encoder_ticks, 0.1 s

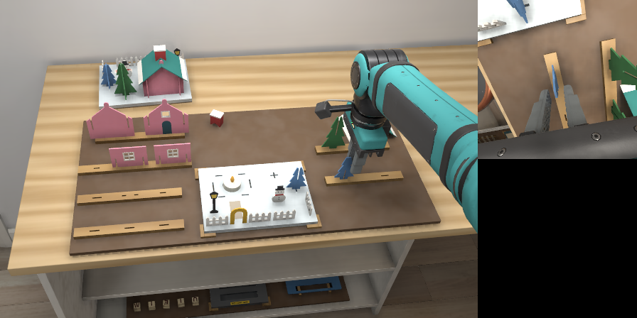R joints -17 3 106 0 71 88, 646 175 67, -1 1 -100, 95 31 0, 20. Camera -107 299 841, 67 10 -73, 18 -98 3
1860,2081,3258,2053,2853,3053,20

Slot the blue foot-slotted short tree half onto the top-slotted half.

1859,2083,3269,2050,2839,3056,20
